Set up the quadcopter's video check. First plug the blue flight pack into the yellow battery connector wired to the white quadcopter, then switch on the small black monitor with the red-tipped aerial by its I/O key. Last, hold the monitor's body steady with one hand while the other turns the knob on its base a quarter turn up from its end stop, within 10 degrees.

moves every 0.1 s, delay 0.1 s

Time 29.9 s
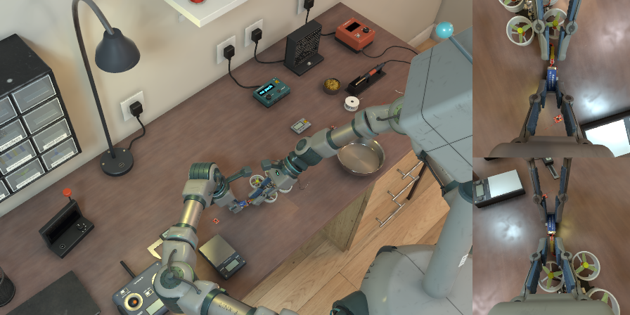C554 R512838459432568473463500593014e605744457 L496838454537592515537500407016e465783367

L501501499
L501501499
L501501499
hold
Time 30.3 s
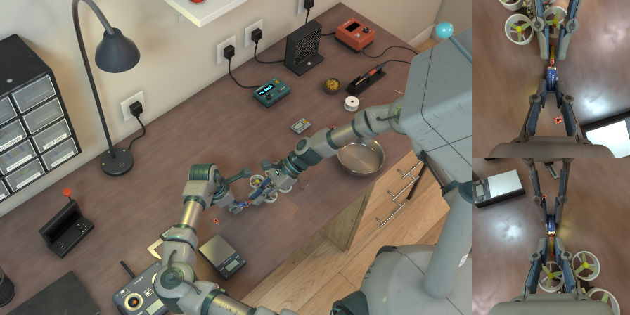C554 R512838459432568473463500593014e605744457 L496838454537592515537500407016e465784367

R501499500 L501500500500500501513
hold
L501500500500500500500
hold
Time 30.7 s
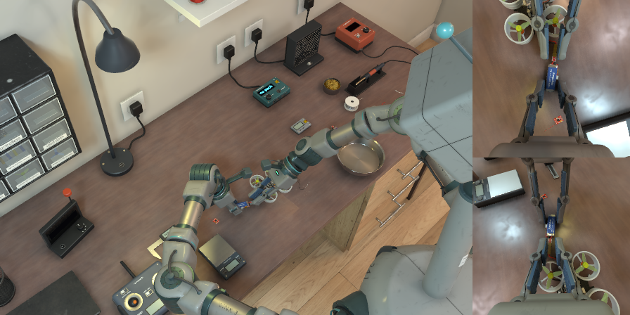C554 R512838459432568473463500593014e605744457 L496839454536592515537500407029e465784367

hold
hold
R503492500500500500503 L500494498500500500497
R504486501 L498488498
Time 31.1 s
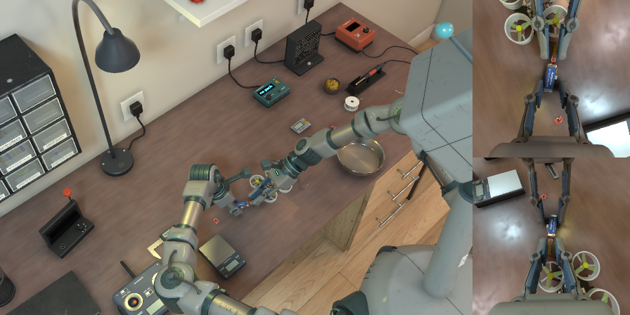C554 R512837459432568473463500593014e606743457 L496838454536592515537500407029e465784367

R506480501500501500500 L496481497
R507477502500503500500 L495477496
R509481504500508500500 L494473497
R510487506500512499503 L494470497500500500489
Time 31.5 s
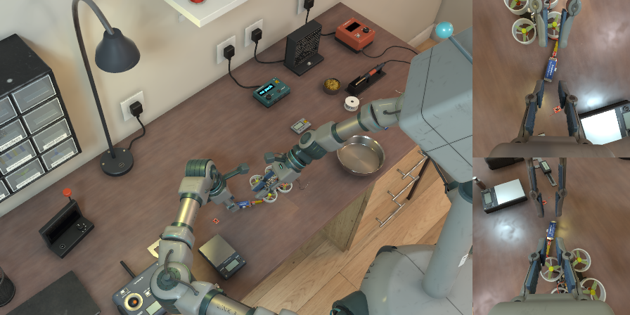C554 R515829461431569477469500595017e610735457 L493829453536592515537500407026e463780365

R510491507500515499500 L494468497
R510493508500518499500 L494466496500500500489
R511495508500518499500 L494464496
R512495508500518499504 L494464497499501500493
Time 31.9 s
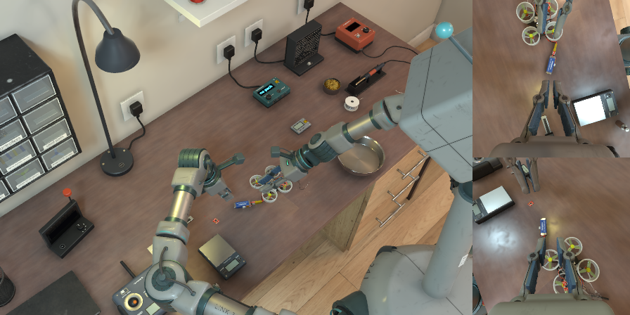C554 R519826464429570495494500600020e618733458 L490815451537592515537501407005e461773364

R512495508499518498500 L495470497
R513495509499518498500 L497479498500500500500
R514494510500518498500e519511507 L498488499
R516494510500518497500e519513507
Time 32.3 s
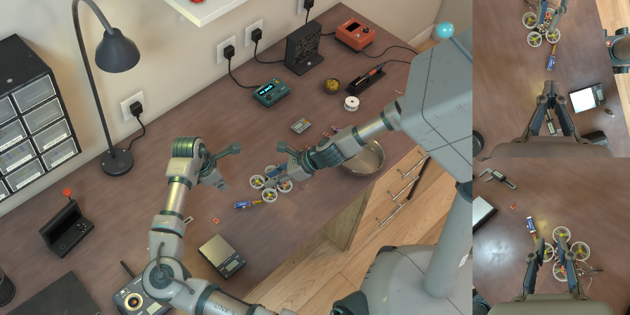C554 R525824469432572514521501598024e627736461 L487806450537592515537500407000e460769364

R517493511499518497500e516510505
R518493512498517497500e513507503
R519492513498517496500e511505502
R520492514498517496500e512505502
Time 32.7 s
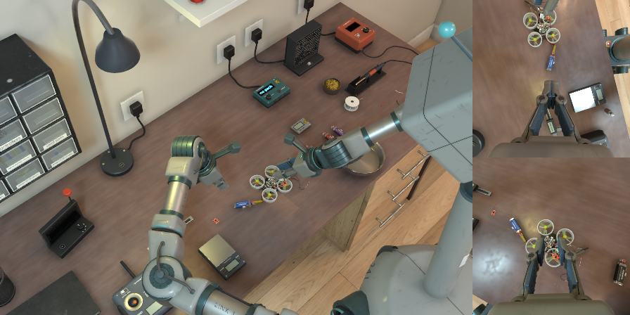C554 R532821474442576529547502588024e634739463 L488806451537592515537500407000e460769364

R521491515497518496500
R522491514497518495500
R523490515497517495500e505496499
R522490515497516495500e509503501
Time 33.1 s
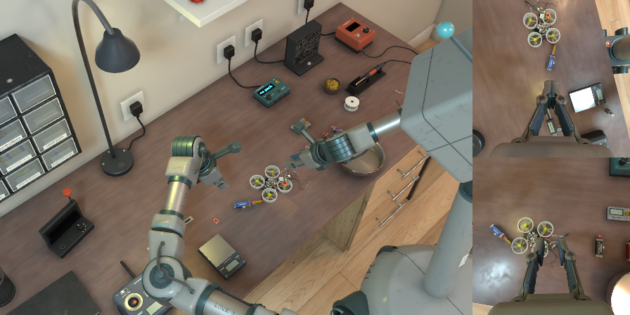C554 R542818481456581539568502573024e639738462 L487806451537592515537500407000e460769364

R518492512497514496500
R513495508498510497500
R506496504500505499500 L501498499
hold
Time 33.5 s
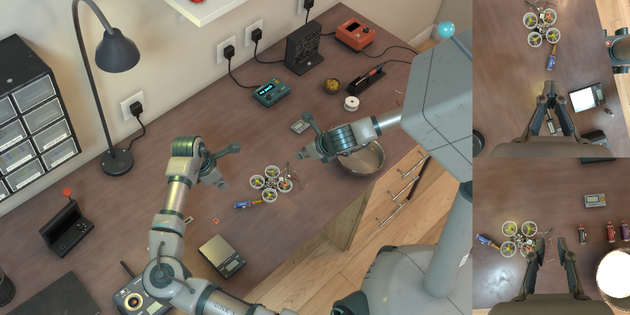C554 R548816485466584543579501562024e641738462 L488806451537592515537500407000e460769364

hold
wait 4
R500498500
hold
hold
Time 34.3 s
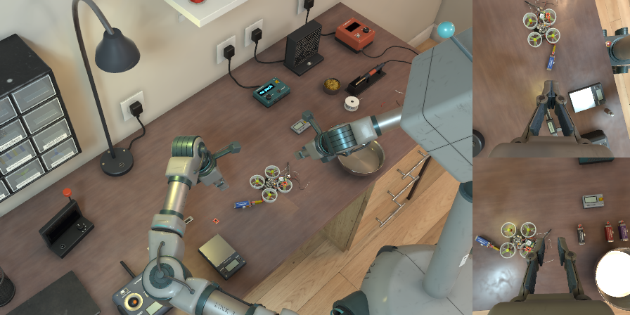C554 R547816485466584543579500562024e640738462 L488806451537592515537500407000e460769364

R501499499
hold
L502498500500499501500
L503499502499496501500
L505499506498491502500
L508499509498487503500
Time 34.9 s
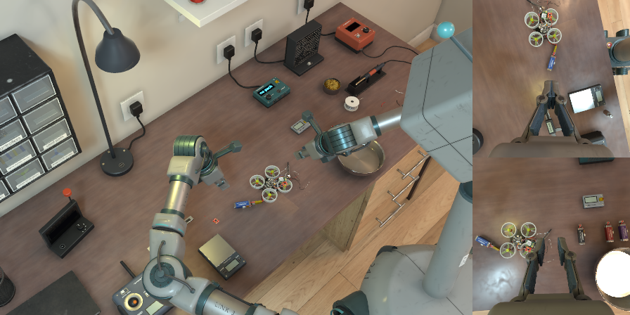C554 R547816485466584543579500562024e640738462 L488806452534593515543499410000e461769365

L511499512498483504500e506493512
L512499515498479504500e507491513
L514498517499477504500e508492513
L516497517501475503500e508492514
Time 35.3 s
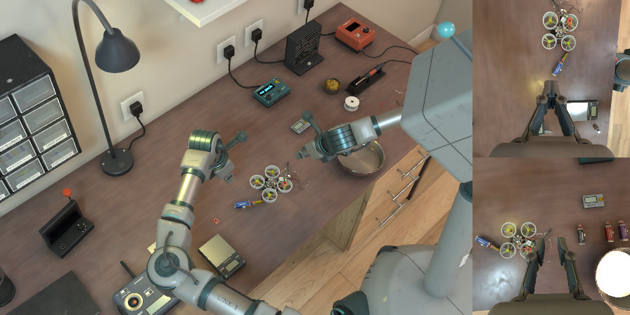C554 R547816485466584543579500562024e640738462 L493806459523595521568500427000e463765370

L517497518502473502500e509492515
L518496518503473501500e510491515
L518495518505474501500e510491514
L519494517506475500500e510491513
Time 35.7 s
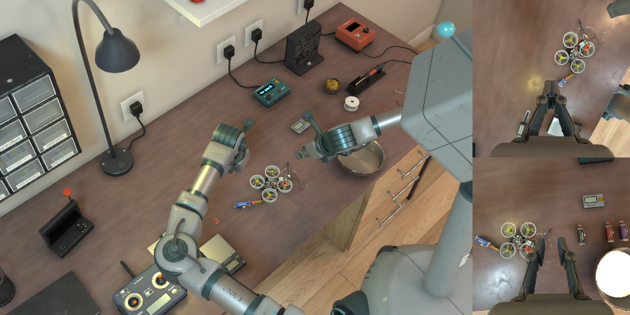C554 R547816485466584543579500562024e640738462 L501805467510594532591504460000e467761375

L518494515506477498500e510492513
L516494513507479497500e508493510
L515495511506483497500e508494509
L513495508506486497500e507495508
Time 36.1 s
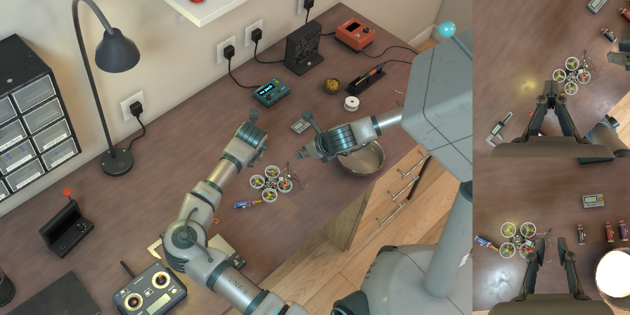C554 R548816485466584543579500562024e640738462 L508803474501591542600503491000e471757380

L510495506505490497500e505497506
L506497503503494498500e504500505
L503498501501497499500e503500503
hold
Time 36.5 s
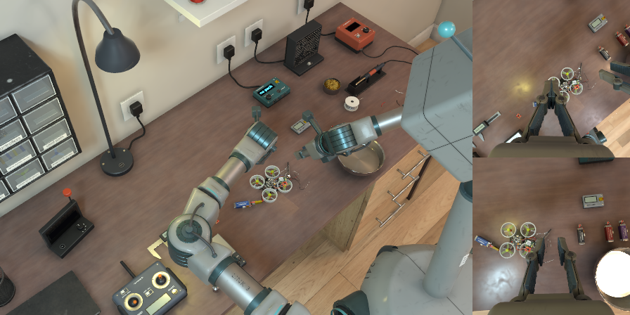C554 R548816485466584543579501562024e640738462 L511803476499588547600500501000e472755381

hold
hold
hold
hold
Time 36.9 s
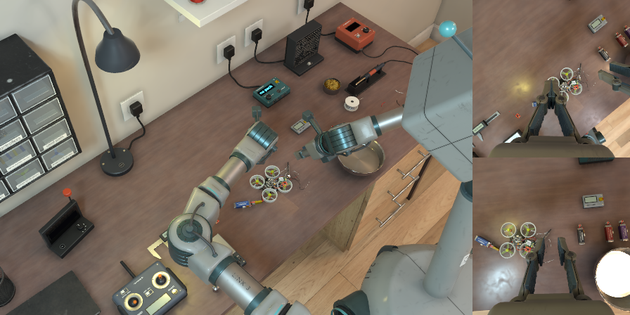C554 R548816485466584543579501562024e640738462 L511803476499588547600500501000e472755381

hold
L499498498
hold
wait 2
L500513498
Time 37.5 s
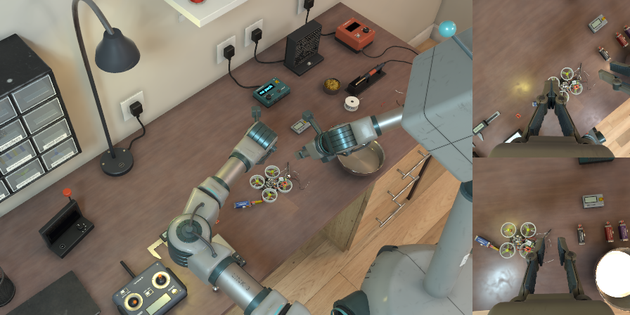C554 R548816485466584543579501562024e640738462 L511803476499588547600500501000e472755381

L500528498
L500534499
L500531499
L500518498
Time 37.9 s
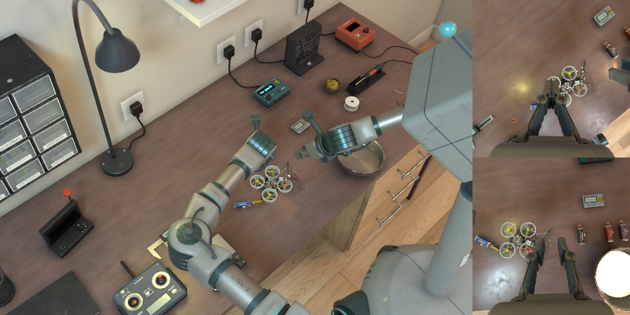C554 R548816485466584543579501562024e640738462 L511815476499589546600500501000e472762381

hold
hold
hold
B500501501
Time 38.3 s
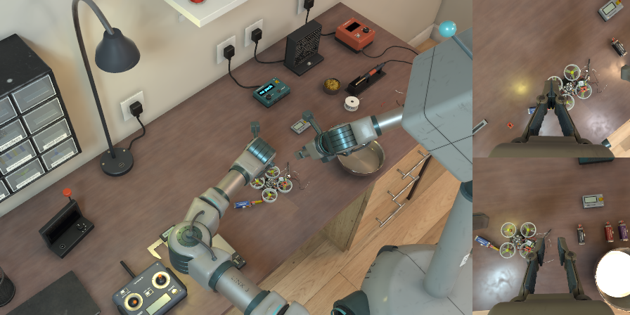C554 R548816485466584543579501562024e640738462 L511818475499588547600500501000e472763381

B504505507
L500498499 B511513518
R497499498500500499500 B519522531
B526531542
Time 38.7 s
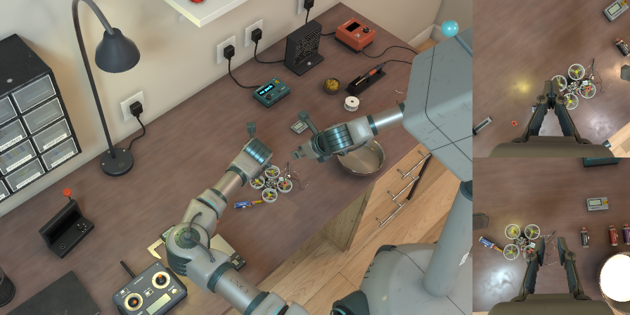C554 R539816485464583541576501565024e626738466 L503817474497588546600501505000e463763375

B532538552
B536544561
B538547566
B539549569
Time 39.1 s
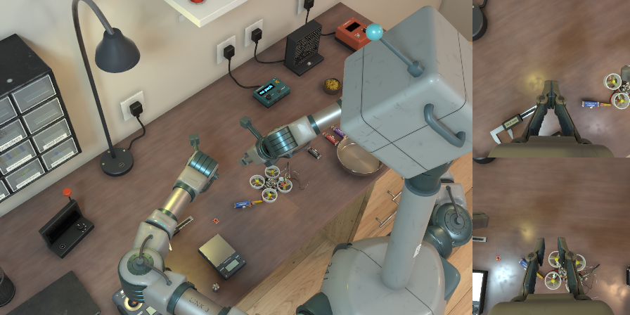C554 R491816477458584535564500577024e579737473 L457818459490589545598500522000e434763354

B540550570
B539547567
R502498500 B537544563
B532538555
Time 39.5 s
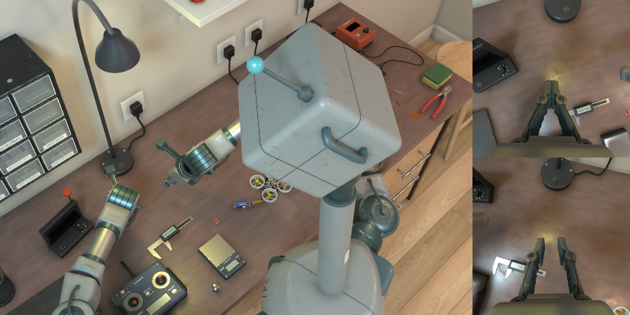C554 R438816456452584525547500588024e526738472 L408818432481588543591500542000e408763326

B526532545
B520524534
B513515522
B505506509
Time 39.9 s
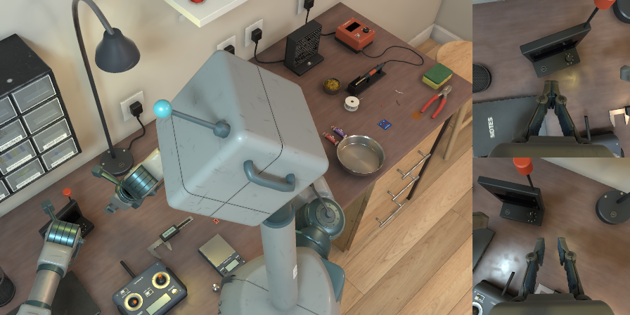C554 R408816438450584520536499593024e499738467 L381818411476588540585499553000e397763310

hold
hold
hold
hold
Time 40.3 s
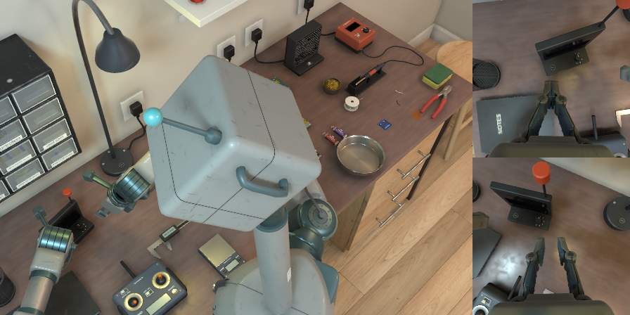C554 R407816438449584519535500594024e499738467 L382817411475588539585500553000e397763310

hold
hold
hold
hold
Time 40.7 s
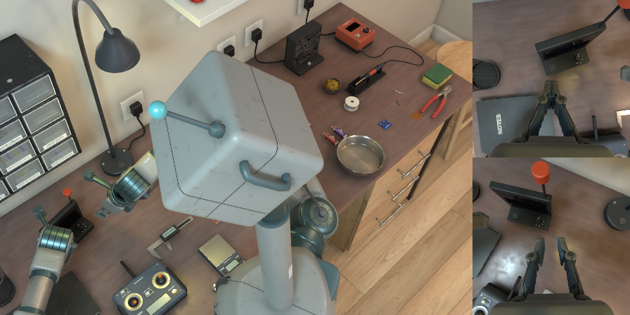C554 R407816438449584519535500594024e498738466 L381818410475588539584500553000e397763309

hold
L498505505501500501500
L494512512502499501500
L492519519503499502500
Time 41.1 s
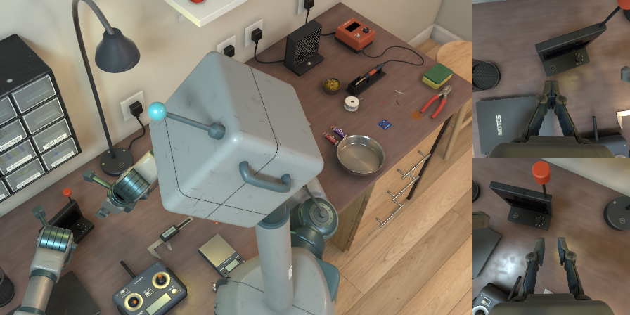C554 R407816438449584519535500594024e498738467 L380820412475588540584500554000e397765312

L490523522504499503500
L492522519503499503500
L494517513503499502500
L497512506
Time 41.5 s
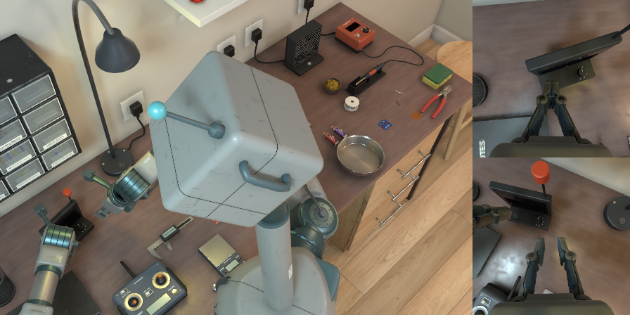C554 R407816438449584519535500594024e498738467 L376830421471586543584500555000e400772319

L499509501
L500506499
L501503499
L501501499
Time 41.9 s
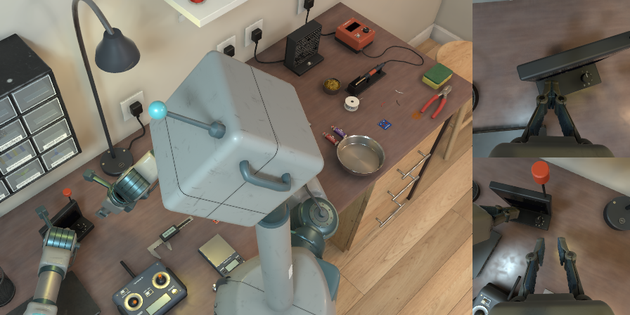C554 R407816438449584519535500594024e498738467 L375834422471585544583500555000e400774319

L501500499
L501495499
L501489499
L501485499
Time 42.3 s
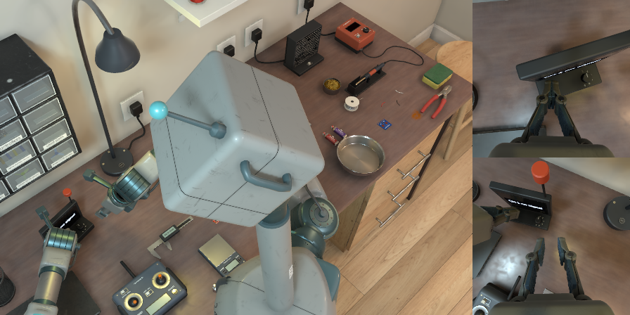C554 R407816438449584519535500594024e498738467 L375833422471585544583500555000e400773319

L501484499
hold
L500496499
hold
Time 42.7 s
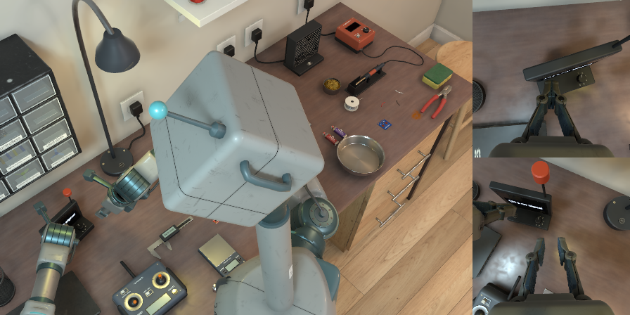C554 R407816438449584519535500594024e498738467 L375828422471585544583500555000e400771319

hold
R500499501500497501503 L504497500501496502510
R500500503500493503500 L508495502503492503500
R500501507500488505500 L513494504504488504500
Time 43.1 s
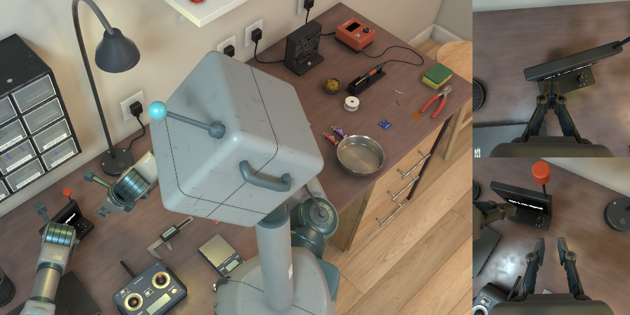C554 R407816438447583517532501595027e500739468 L376828422468584544581501559003e400771319

R499501510500485506505 L515493506505485506506
R499501510500484507500 L516493507505484507500
R499502510500484507500 L515493506505484506508
R498502509500484506500 L513494506505483505500
